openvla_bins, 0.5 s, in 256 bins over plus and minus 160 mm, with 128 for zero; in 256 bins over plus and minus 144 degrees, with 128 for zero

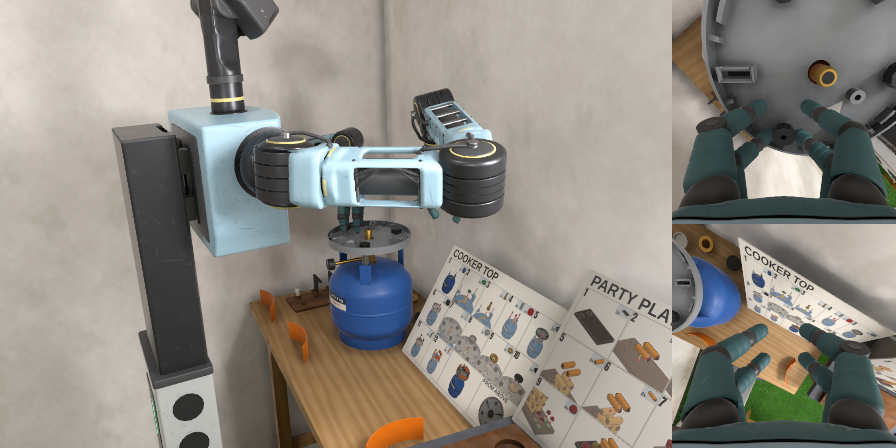R 234 -29 1169, 23 84 50, 76 16 -63, 32, tips 19 -24 131, 19 24 131, -19 24 131, -19 -24 131. L 42 2 1504, 6 95 30, -18 31 -93, 34, tips 19 25 131, 19 -25 131, -19 -19 131, -19 19 131. Base. Camera 1466, -5 -95 -31

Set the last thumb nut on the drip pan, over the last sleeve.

128 128 128 128 128 128 71 128 128 128 128 128 128 128 128 128 128 128 128 128 130 129 128 128 128 77 128 128 128 128 128 128 128 109 134 128 147 133 128 128 128
